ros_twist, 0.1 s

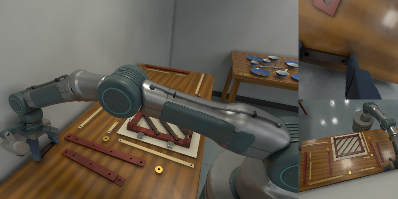R 789 -202 16, 13 15 -98, 28 94 18, 81. Base. Camera 366 227 576, -3 -83 -56, -100 3 2

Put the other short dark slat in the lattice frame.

twist: {linear: {x: -0.059, y: -0.019, z: 0.127}, angular: {x: -0.01, y: -0.03, z: 0.13}}
gripper: {position: 0.074}
cmd_vel: {linear: {x: 0.000, y: 0.000}, angular: {z: 0.00}}
